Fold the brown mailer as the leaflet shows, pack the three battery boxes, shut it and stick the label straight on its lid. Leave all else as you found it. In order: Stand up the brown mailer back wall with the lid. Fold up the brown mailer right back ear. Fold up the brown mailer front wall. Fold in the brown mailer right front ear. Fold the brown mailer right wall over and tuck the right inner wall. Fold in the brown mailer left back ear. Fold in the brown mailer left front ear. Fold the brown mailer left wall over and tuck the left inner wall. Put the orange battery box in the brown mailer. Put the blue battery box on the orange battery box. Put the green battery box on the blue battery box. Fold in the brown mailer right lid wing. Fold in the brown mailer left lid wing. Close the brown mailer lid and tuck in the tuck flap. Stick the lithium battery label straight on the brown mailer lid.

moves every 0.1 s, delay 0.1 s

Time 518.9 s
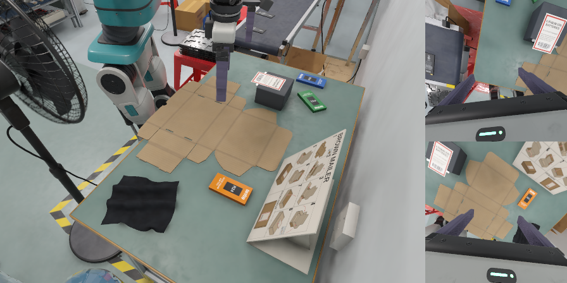C549 R504605393500600500489500401128e435512377 L534626507500600500489500401128e502570574

R486478462493493496483 L480499458493513494483
R480476453492490495500 L473499449492516493500
R477482455493489496470e458540486 L473500452492516493474
R482493468495488498500e468558487 L476503457492514494500
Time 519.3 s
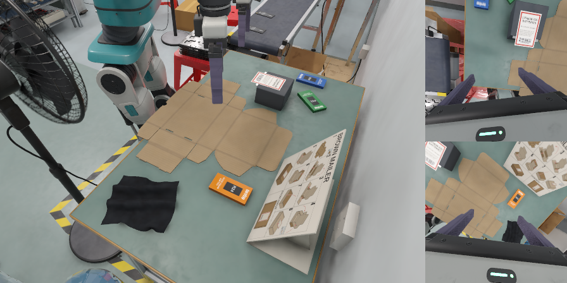C549 R498597377507599492501492400115e418523371 L526626490508599490470493405111e501573567

R489503481496486499500e484575492 L478505462493512495500e498504493
R492510488498486499489e495578499 L478507463494512495489e496506485
R497518497500485500500e498552503 L475510460494514495500
R502524505500484501491e500522503 L472515456493515494489
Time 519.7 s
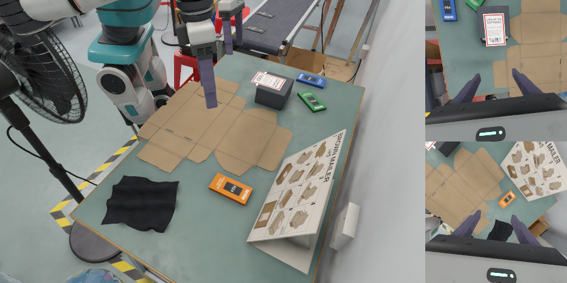C549 R494599370512599491520489403087e413553370 L516629473513597479452487413091e499576560

R511525514501483500500e504499500 L472520456494516493500
R515525520502482500492e507497499 L473525457495516492490
R517526523502482500500e514516502 L476531460497516491500
R520525526502482500492 L478535465499515490490
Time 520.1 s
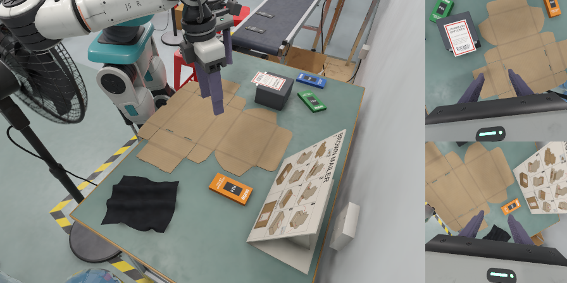C549 R499610376513599496545491411070e417556370 L505638454517593468431488429070e495581549

R521525528502482501500 L481538470500515490500
R520525529501482501492 L485534477501513491500
R518525529500482501500 L493520488501508494500
R516527528500482502491
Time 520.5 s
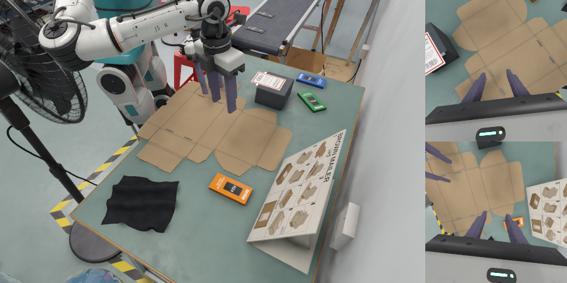C549 R507621389512599502568494427054e428570375 L497653442523591465417499444060e489585540

R513529526499483502500
R510531523498483503491
R506534517497483504500
R501537509496483505489
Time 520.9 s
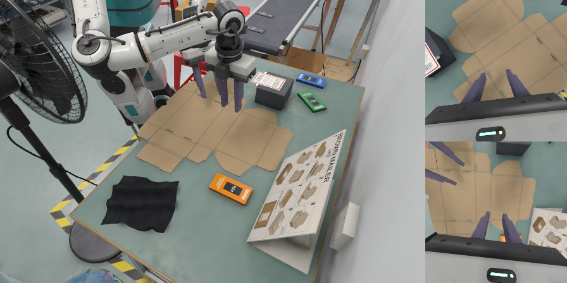C549 R512634399506600503585496448036e437578381 L497653442523591465416500445060e489585540

R496540496494485505500
R491541483492487505491
R487536469491490505500
R488527465492493504500
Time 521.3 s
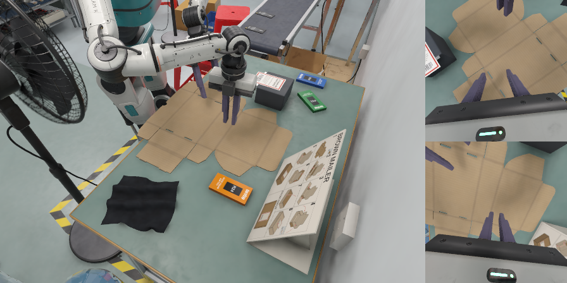C549 R510651396498600493595500468016e438582383 L497653442523591465416500445060e489585540

R493514477495497502500
R497504493
hold
hold
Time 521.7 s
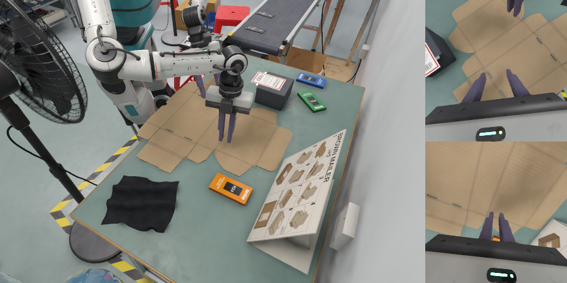C549 R507657388496599487596500472016e437581382 L497653442523591465416500445060e489585540

hold
Re502489494
Re504480490
Re505480491
